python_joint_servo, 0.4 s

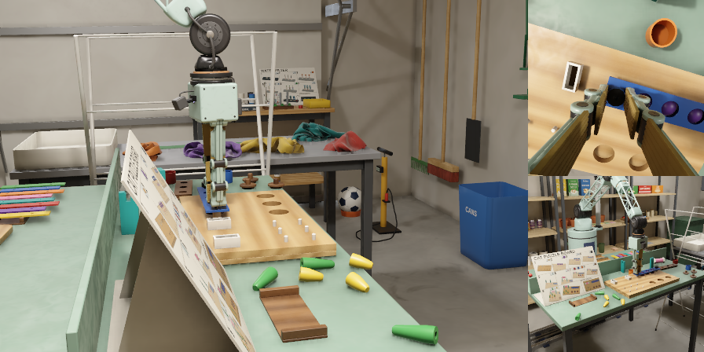R joints 5 55 84 0 41 -13, 929 -83 83, 0 0 -100, -14 99 0, 28. Torso joints 228. Base. Camera 782 -1412 396, 18 96 -20, 98 -19 -2
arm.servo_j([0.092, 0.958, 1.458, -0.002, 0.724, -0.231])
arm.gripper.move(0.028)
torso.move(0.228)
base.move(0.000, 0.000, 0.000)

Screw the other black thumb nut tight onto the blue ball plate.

arm.servo_j([0.091, 0.960, 1.457, -0.003, 0.723, 0.444])
arm.gripper.move(0.000)
